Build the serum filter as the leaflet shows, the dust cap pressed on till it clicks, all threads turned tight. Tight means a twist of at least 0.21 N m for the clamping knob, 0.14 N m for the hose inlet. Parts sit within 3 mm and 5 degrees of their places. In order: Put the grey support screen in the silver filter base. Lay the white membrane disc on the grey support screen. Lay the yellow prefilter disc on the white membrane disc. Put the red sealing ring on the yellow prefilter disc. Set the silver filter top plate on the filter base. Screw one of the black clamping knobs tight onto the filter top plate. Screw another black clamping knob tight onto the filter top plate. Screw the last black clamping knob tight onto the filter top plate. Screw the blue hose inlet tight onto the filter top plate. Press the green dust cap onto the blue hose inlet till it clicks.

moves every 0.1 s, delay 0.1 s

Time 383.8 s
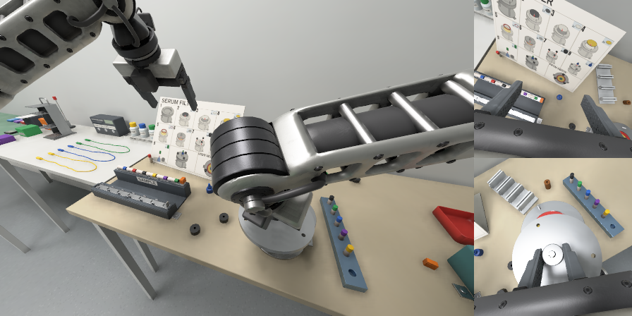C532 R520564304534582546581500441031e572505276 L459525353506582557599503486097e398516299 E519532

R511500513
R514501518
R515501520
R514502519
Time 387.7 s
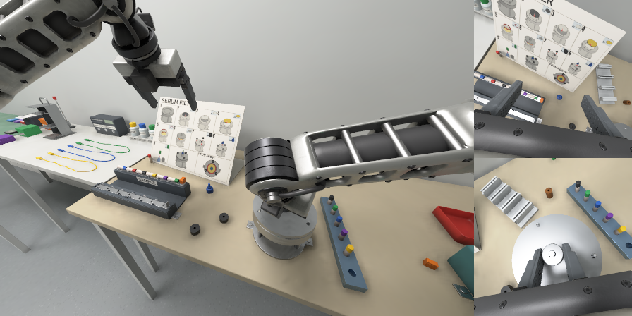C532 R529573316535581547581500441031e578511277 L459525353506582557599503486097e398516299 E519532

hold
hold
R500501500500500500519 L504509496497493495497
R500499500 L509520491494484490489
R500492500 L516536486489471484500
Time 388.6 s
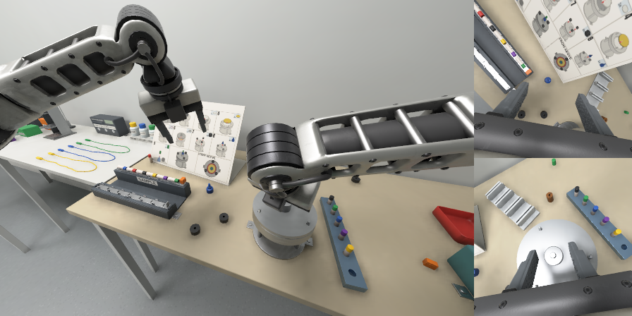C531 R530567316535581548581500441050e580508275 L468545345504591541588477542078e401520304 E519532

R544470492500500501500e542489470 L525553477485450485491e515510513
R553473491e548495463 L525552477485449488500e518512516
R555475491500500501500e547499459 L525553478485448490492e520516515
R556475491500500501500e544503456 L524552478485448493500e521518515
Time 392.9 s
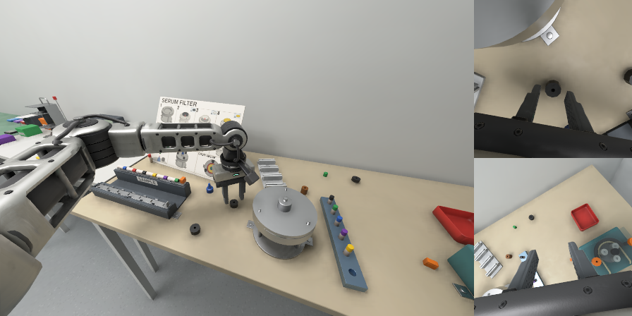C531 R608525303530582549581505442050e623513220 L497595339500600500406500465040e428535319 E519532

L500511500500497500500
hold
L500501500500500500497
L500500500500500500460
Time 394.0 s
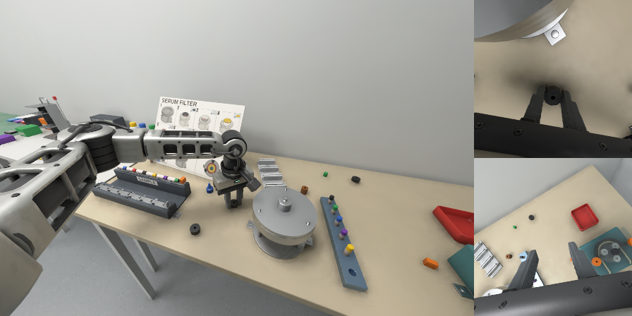C531 R608525303530582549581505442050e623513220 L497600339500600500409500459026e428537319 E519532

L502467492500495500500
L504460483500489500500
L506455476500484500500
L507454472500482500500
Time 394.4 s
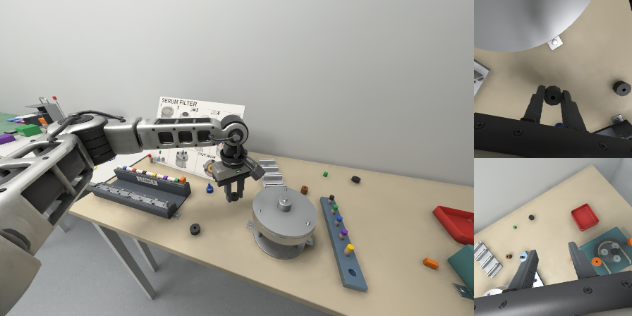C531 R608525303530582549581505442050e623513220 L498587335500600500413500451026e427532319 E519532

L509456471499482500500
L511460471499481500500
L520471470499481500500e518477500
L528483470500482500500e528482502
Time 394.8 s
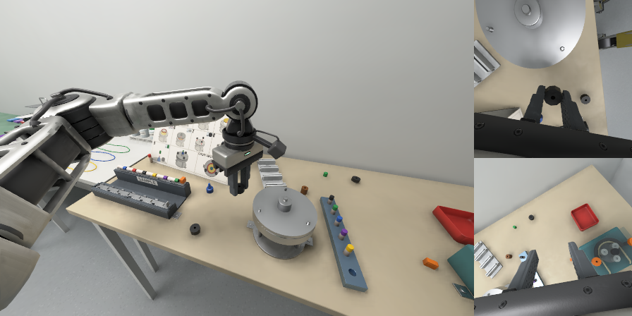C531 R608525303530582549581505442050e623513220 L501568323500600500429500429026e430523319 E519532

L527493477500485500500e527489502
L521498484499490500500
L511500492499495500500
hold
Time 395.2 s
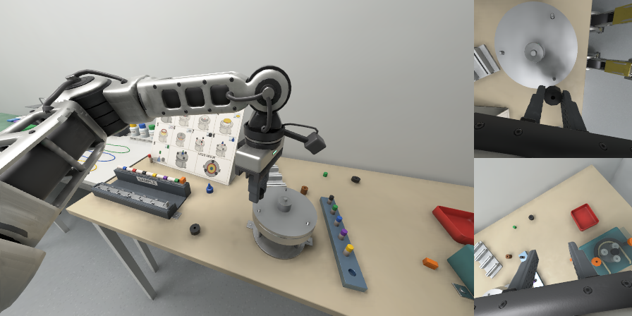C531 R608525303530582549581505442050e623513220 L512564313500600500446500416026e440517319 E519532

hold
hold
hold
L500506501
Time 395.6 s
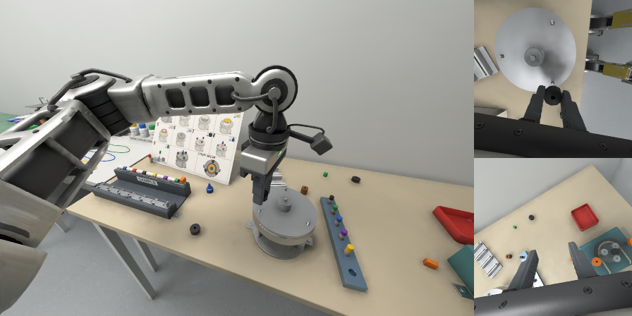C531 R608525303530582549581505442050e623513220 L513564312500600500447500415026e441517319 E519532

L500512501
L500517500
L500519500
L499516500
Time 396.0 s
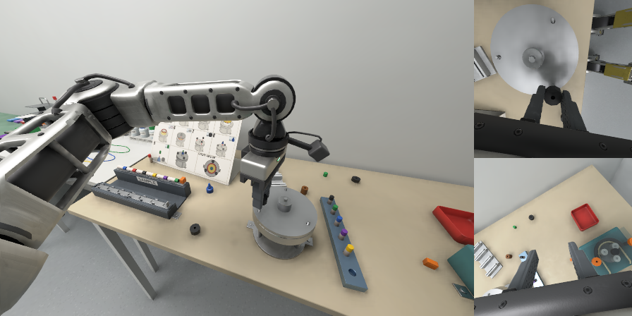C531 R608525303530582549581505442050e623513220 L513568312500600500447500415026e441519320 E519532

L500510501501500499500
L500506500
L500504500500500500500
hold
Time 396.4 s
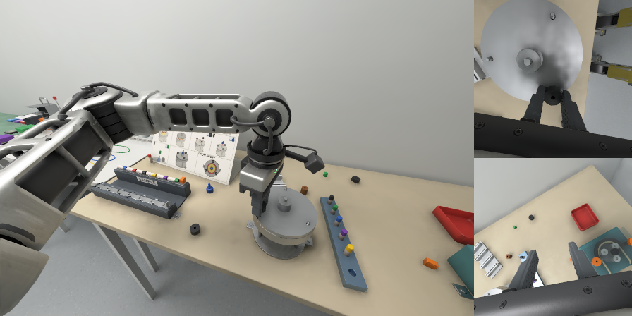C531 R608525303530582549581505442050e623513220 L513573312501600501447501415026e441521320 E519532

L500501501500504500500
L500501501500524500500
L500501501500546500500
L500501501500556500500
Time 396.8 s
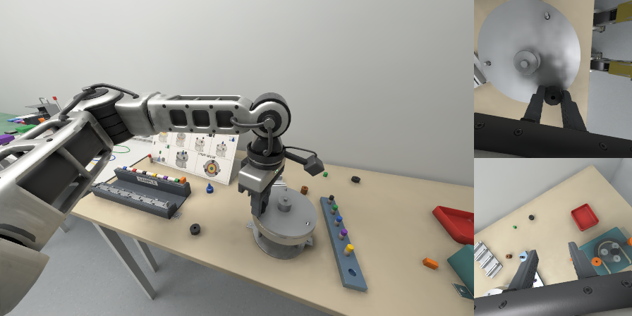C531 R608525303530582549581505442050e623513220 L513574312501600500435501424026e441522320 E519532

L500501501501558500500
L500501501501559500500
L500501501501560500500
L500501501501560500500
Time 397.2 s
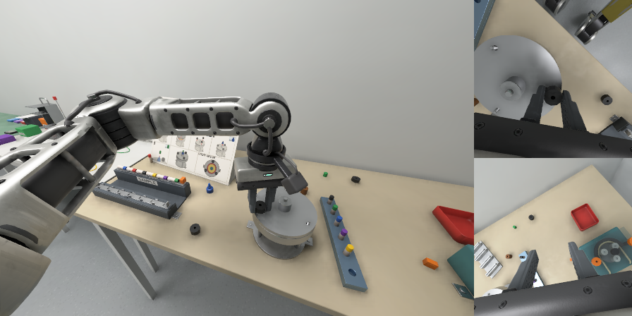C531 R608525303530582549581505442050e623513220 L513574312500600500400500497026e441525321 E519532

L500501501501559500500
L500501501501559500500e501501500
L500501501501559500500
L500501501500559500500
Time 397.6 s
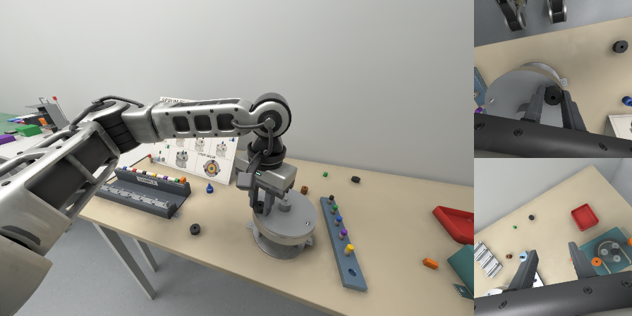C531 R608525303530582549581505442050e623513220 L513573312500600500433500574026e441527321 E519532

L500501501500559500500
L500501501501559499500
L500501501500559499500
L500501501500559500500
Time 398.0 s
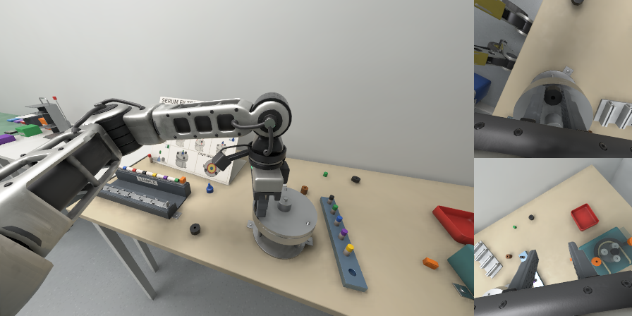C531 R608525303530582549581505442050e623513220 L513573312500600500513500599026e442529321 E519532

L500501501501559500500
L500501501501559500500
L500501501501559500500e501500500
L500501501501559500500
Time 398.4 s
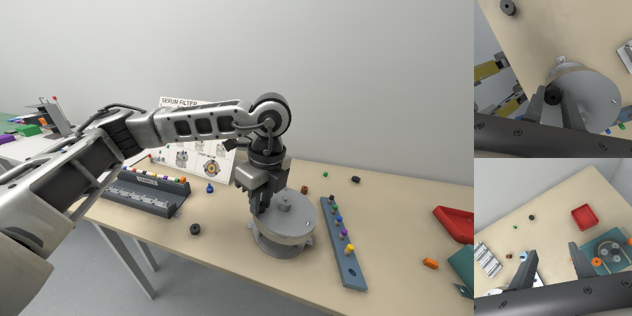C531 R608525303530582549581505442050e623513220 L513573312500600500584500554026e442531322 E519532

L500501501501559499500
L500501501501559499500
L500501501500559499500
L500501501500558500500
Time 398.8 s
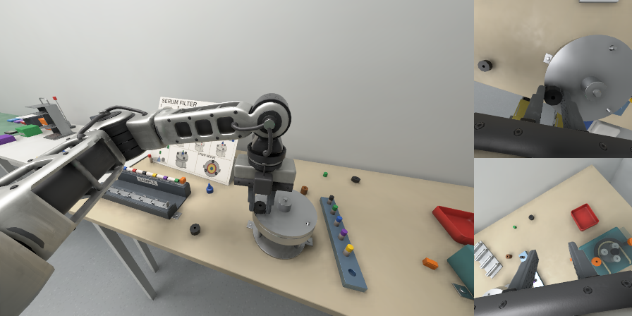C531 R608525303530582549581505442050e623513220 L513574312500600500596500470026e442532322 E519532

L500501501500558500500
L500501501500559499500
L500501501500555499500
L500501501500534499500
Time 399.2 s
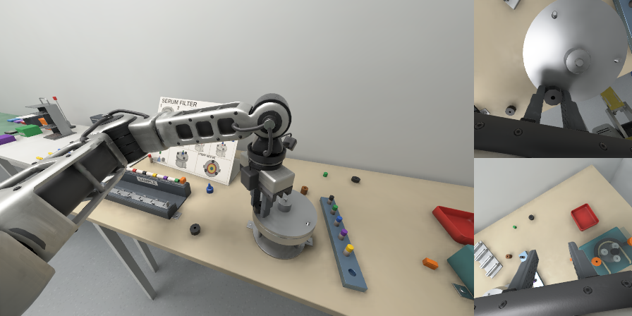C531 R608525303530582549581505442050e623513220 L513574312500600500539500408026e443534322 E519532

L500501501500513500500
hold
hold
L500500500500500500500
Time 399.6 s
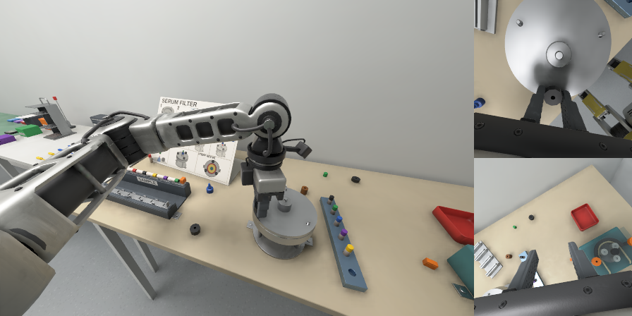C531 R608525303530582549581505442050e623513220 L513574312500600500509500400026e443534322 E519532

hold
hold
hold
L500500500500500500510
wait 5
L500500500500498500500
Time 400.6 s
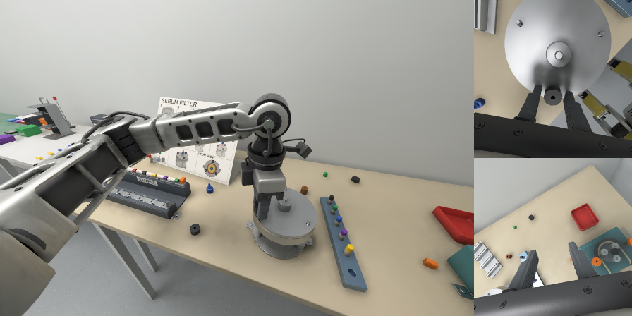C531 R608525303530582549581505442050e623513220 L513574312500600500509500400036e443534322 E519532

L500500501500479500500
L500500501500457500500e497487499
L500500501500445500500
L500500500500441500500
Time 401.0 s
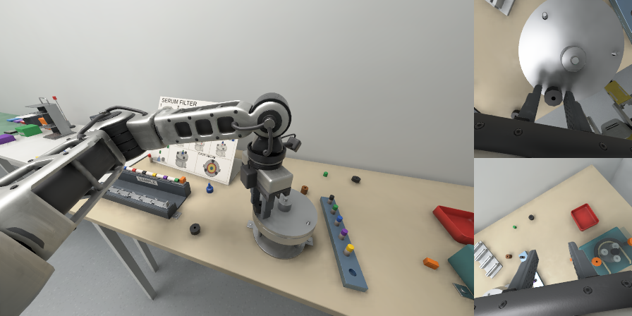C531 R608524303530582549581505442050e623512220 L513573313500600500548500412036e442531322 E519532

L500500500500441500500e498495500
L500500500500441500500
L500500500500441500500
L500501500500441500500
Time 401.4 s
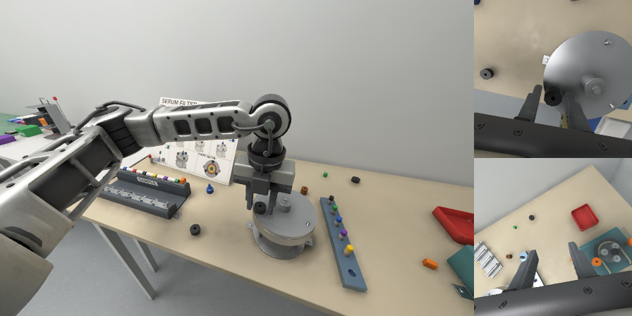C531 R608525303530582549581505442050e623513220 L513574313500600501598500481036e442529321 E519532

L500500500500441499500e498494499
L500500500500441499500
L500499499499442500500
L500500500499442500500
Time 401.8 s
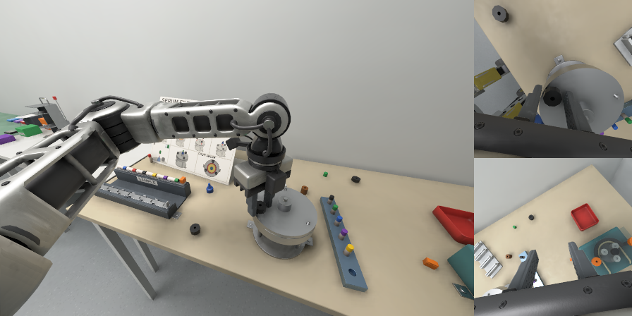C531 R608525303530582549581505442050e623513220 L513574313500600501578499563036e441527321 E519532

L501500500500441500500
L500500500500441500500
L500500500500441500500e499492499
L500500500500441500500
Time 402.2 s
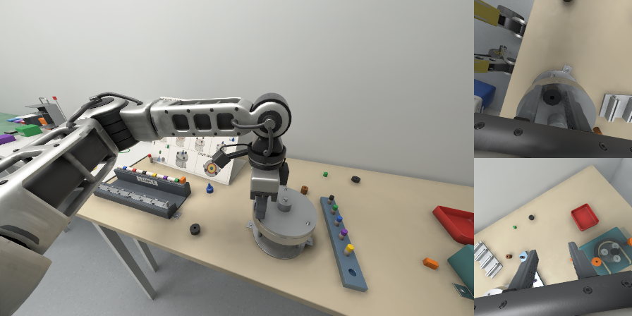C531 R608525303530582549581505442050e623513220 L513574313500600500503500600036e441526321 E519532

L500500500500441500500
L500500500500441500500
L500500500500441500500
L500500500500441500500
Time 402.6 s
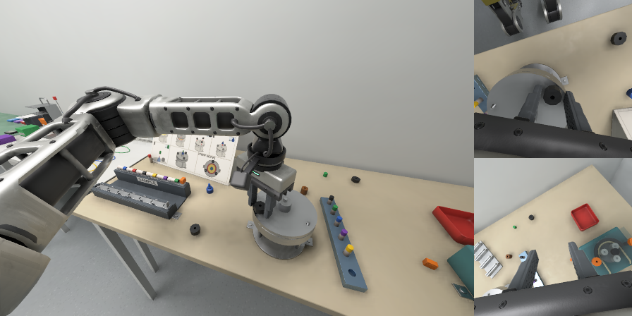C531 R608525303530582549581505442050e623513220 L513574313500600501425500566036e441523321 E519532

L500500500499442500500e499491498
L500500500499442500500
L500499500500441500500
L500500500500441500500
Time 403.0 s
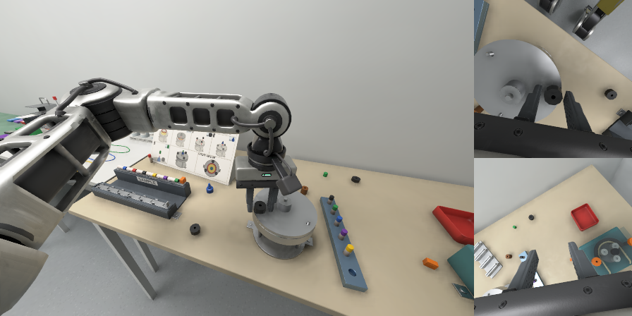C531 R608525303530582549581505442050e623513220 L513574313500600500401500486036e441519320 E519532

L500500500500441500500
L500500500500443500500
L500500500500461500500
L500500500500483500464
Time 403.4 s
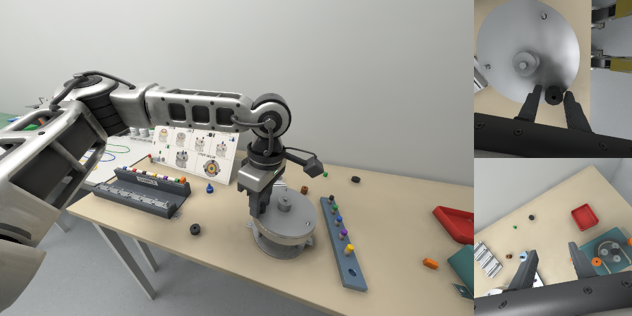C531 R608525303530582549581505442050e623513220 L513574313500600501443501418036e441517319 E519532

hold
hold
L501500501
L501500501500502500500
L501500501500520500500
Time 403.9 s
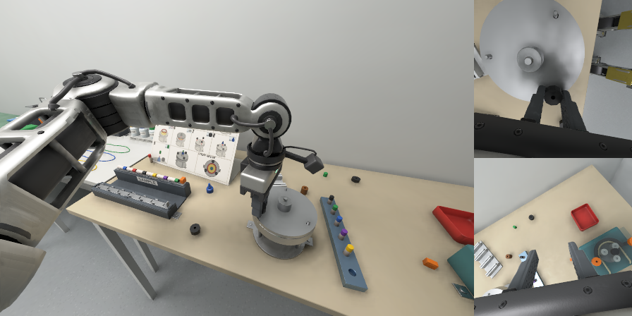C531 R608525303530582549581505442050e623513220 L513574312500600500450500413026e441516319 E519532

L501500501500543500500
L501500501500556500500
L501500501500560499500e500505501
L501500500500560499500
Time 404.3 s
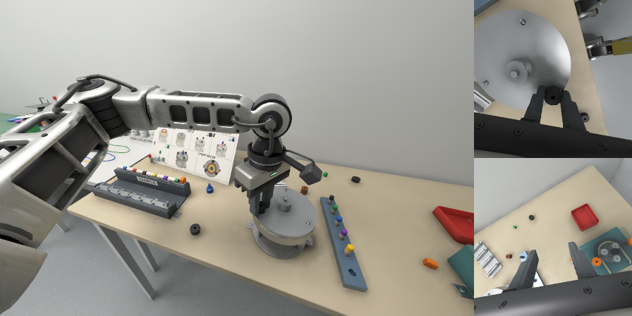C531 R608525303530582549581505442050e623513220 L513574312500600500414500449026e441519320 E519532

L500500500501560499500
L500500500501559499500
L500500500500559499500
L500500500500559500500
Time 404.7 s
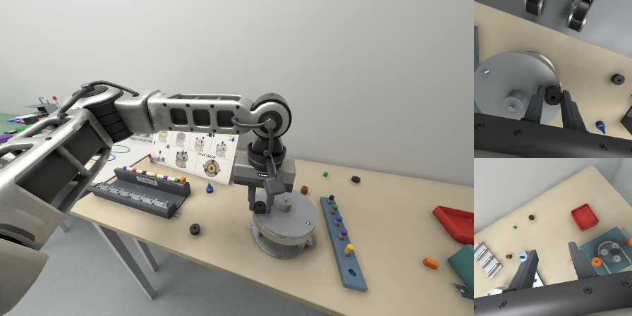C531 R608525303530582549581505442050e623513220 L513574312500600500406500534026e441521320 E519532

L500500500500559499500
L500500501500559499500e498505501
L500500501500559500500
L500500501500559500500
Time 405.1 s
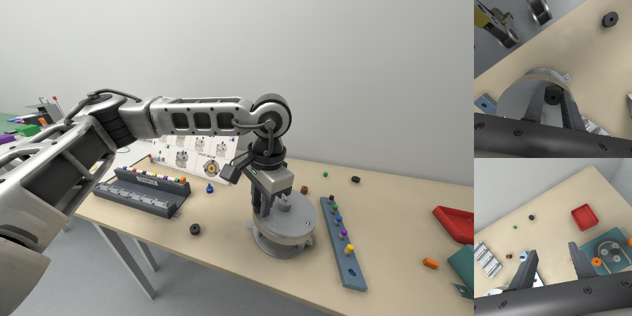C531 R608525303530582549581505442050e623513220 L513574312500600500466500594026e441524321 E519532

L500500501500558500500
L500500501500558499500
L500500501500559499500
L500500501501559500500e500501500
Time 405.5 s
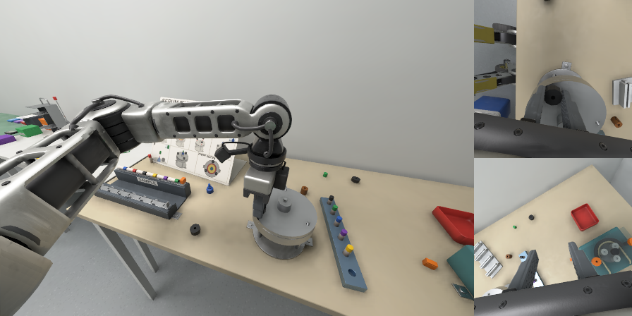C531 R608525303530582549581505442050e623513220 L513574312500600500549500587026e441527321 E519532

L500500501501559500500
L500500502501559500500
L500500502501559499500
L500500502501559499500
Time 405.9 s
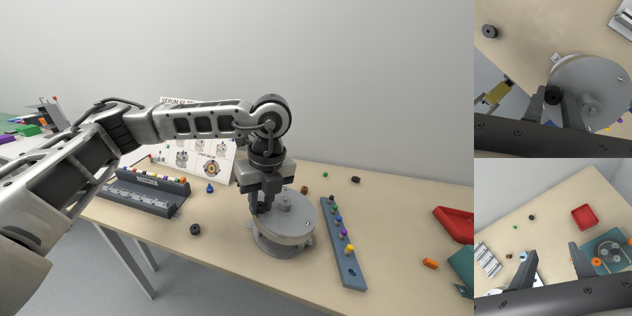C531 R608525303530582549581505442050e623513220 L513574312500600500598500518026e442528321 E519532

L500500502501559499500
L500500502500558499500
L501500502500558499500
L501500502501559499500e500501500
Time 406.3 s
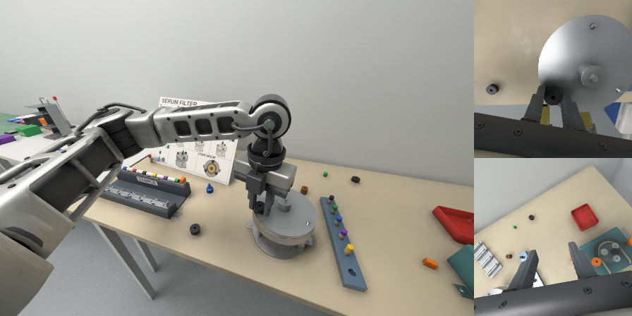C531 R608525303530582549581505442050e623513220 L512574312500600500577500437026e442531322 E519532

L501500501501558499500
L501500501500539499500
L501500501500516499500
hold
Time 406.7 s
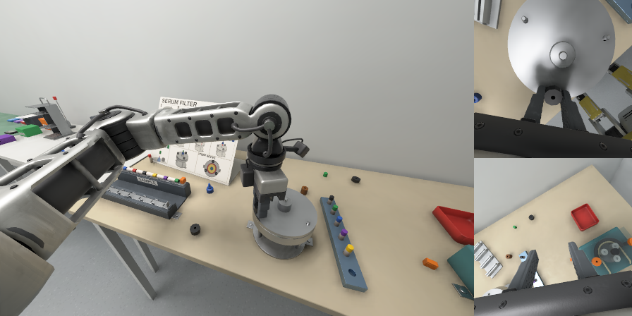C531 R608525303530582549581505442050e623513220 L513574312500600500513500401026e442531322 E519532

hold
L500500500500500500500
hold
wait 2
L500500500500500500510
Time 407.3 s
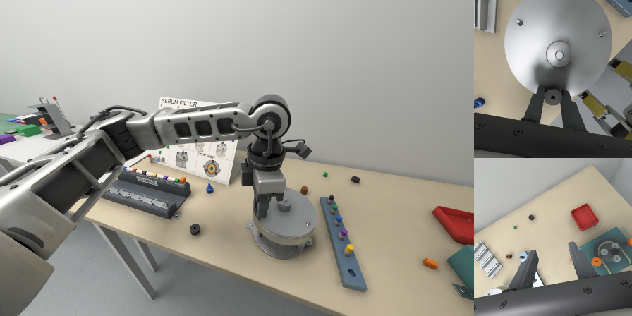C531 R608525303530582549581505442050e623513220 L512574312500600500509500400026e442531322 E519532

hold
hold
hold
L500500500500499500500
L500500500500484500500
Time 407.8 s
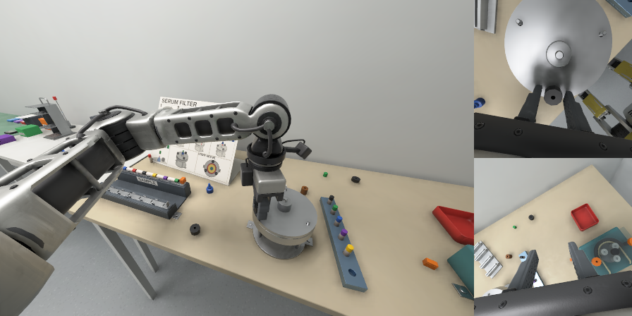C531 R608525303530582549581505442050e623513220 L512574312500600500509500400036e442531322 E519532

L501500501500461499500
L501500501500446499500
L500500500500442500500
L500500500499442500500
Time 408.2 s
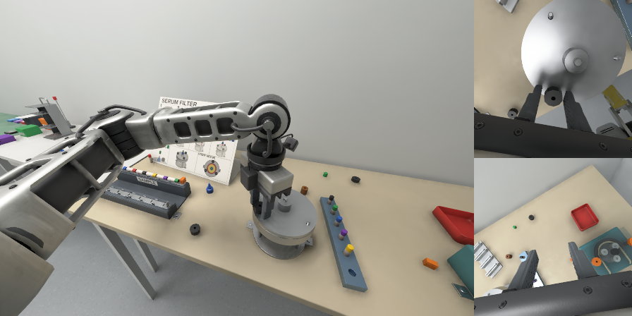C531 R608525303530582549581505442050e623513220 L513574313501600501554500416036e442531322 E519532

L500500500499441500500
L500500500500441500500
L500500500500441500500e500492499
L500500500500441500500
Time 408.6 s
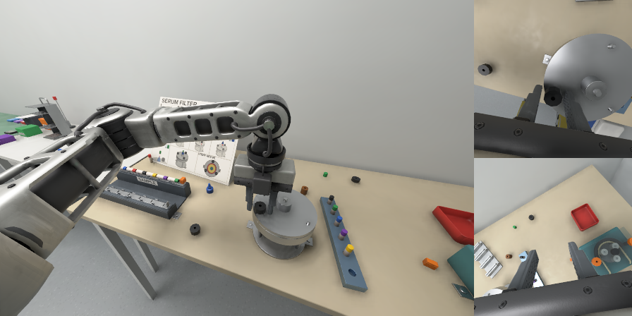C531 R608525303530582549581505442050e623513220 L513574313500600500599500487036e442530321 E519532

L500500500499441500500
L500500500499441500500
L500500500500441500500
L500500500500441500500
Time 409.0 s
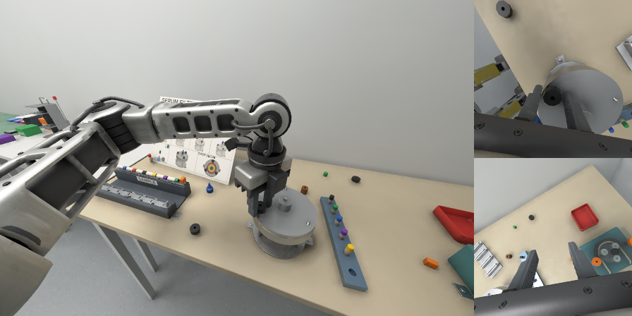C531 R608525303530582549581505442050e623513220 L513574312500600500574500568036e441527321 E519532

L500500500500442500500
L500500500500442500500
L500500500500441500500
L500500500500441500500e499492499
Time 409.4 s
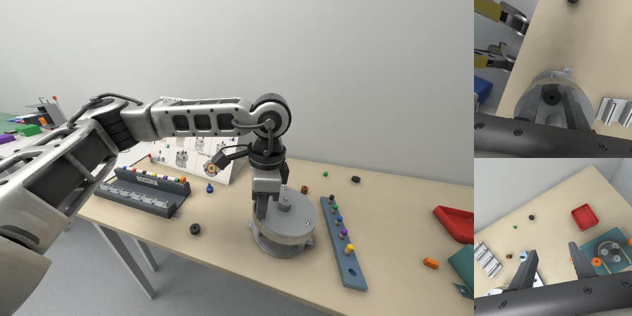C531 R608525303530582549581505442050e623513220 L513574313500600500496500600036e441526321 E519532

L500500500500441500500
L500500500500441500500
L500500500500441500500
L500499500500441500500
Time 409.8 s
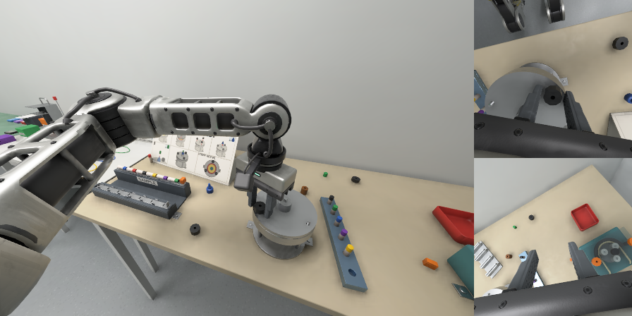C531 R608525303530582549581505442050e623513220 L513574313500600500421500561036e441523321 E519532

L500500500500441500500
L500501500499442500500e500491498
L500500500499442500500
L500499500500441500500
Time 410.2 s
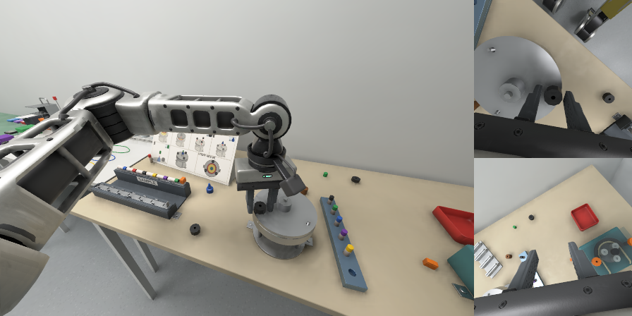C531 R608525303530582549581505442050e623513220 L513574313500600500402500480036e441520320 E519532

L500500500500441500500
L500500500500456500500
L500500500500480500464
L500500500500495500500
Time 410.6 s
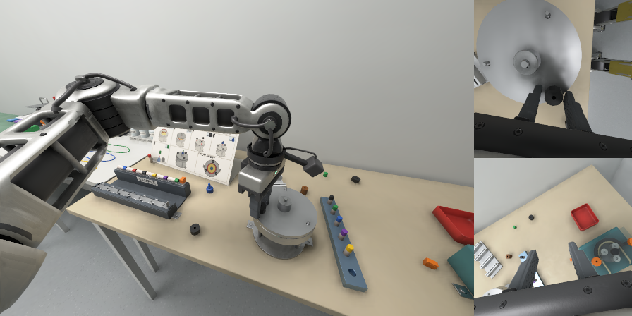C531 R608525303530582549581505442050e623513220 L513574313500600500446500416036e441517319 E519532

hold
hold
hold
L501500501500516500500
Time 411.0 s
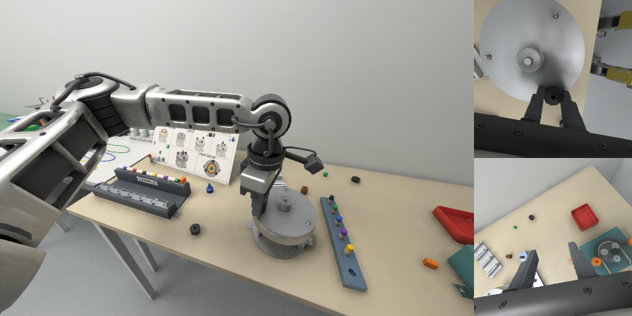C531 R608525303530582549581505442050e623513220 L513574312500600500450500413026e441517319 E519532

L501500501500539500500
L501500501500554500500
L501500501500559500500
L501500501501560500500
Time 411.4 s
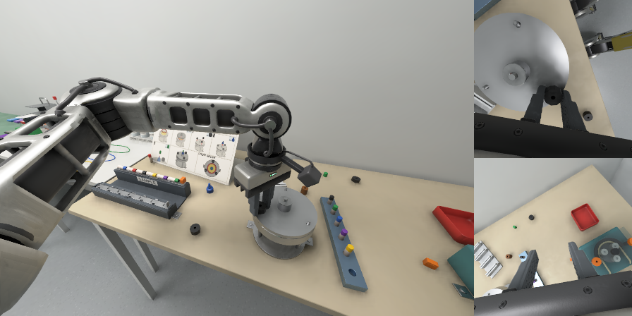C531 R608525303530582549581505442050e623513220 L513574312500600500411500455026e441519320 E519532

L500500501501560499500
L500500500500560499500e498505501
L500500500500559500500
L500500500500559499500
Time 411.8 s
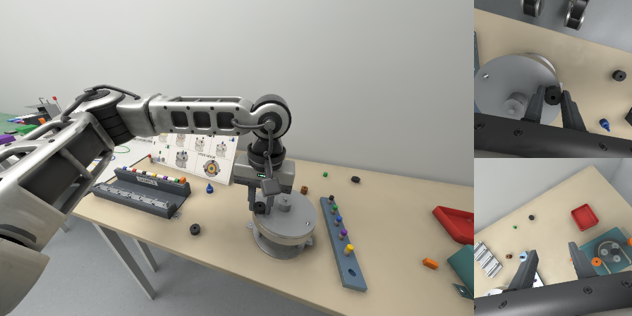C531 R608525303530582549581505442050e623513220 L513574312500600500408500540026e441522320 E519532

L500500501500559499500
L500500501500559500500
L500500501500559500500
L500500501500559499500e500502500
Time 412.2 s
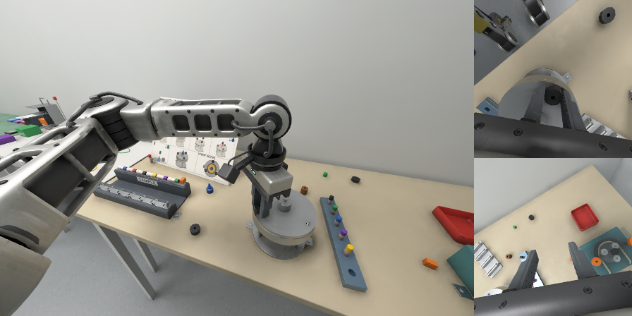C531 R608525303530582549581505442050e623513220 L513574312500600500472500596026e441525321 E519532

L500500501500559499500
L500500501500559500500
L500500501501559500500
L500500501501558500500
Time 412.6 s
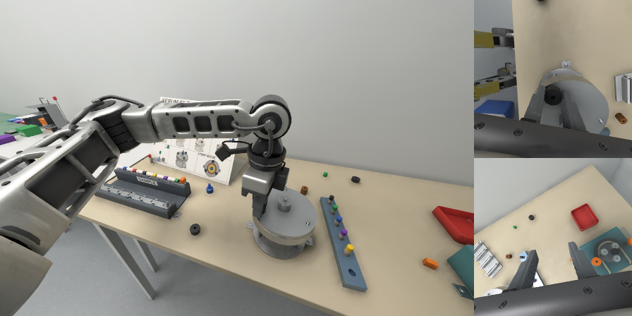C531 R608525303530582549581505442050e623513220 L513574312500600500555500583026e441527321 E519532

L500500501500558500500
L500500501500559500500
L500500501501559499500
L500500502501559499500
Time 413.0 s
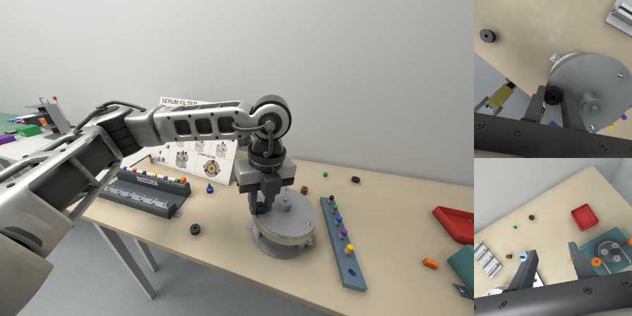C531 R608525303530582549581505442050e623513220 L513574312500600500599500512026e442529321 E519532

L500500502500559499500e499502500
L500500501500559500500
L500500501500559499500
L501500501500559499500
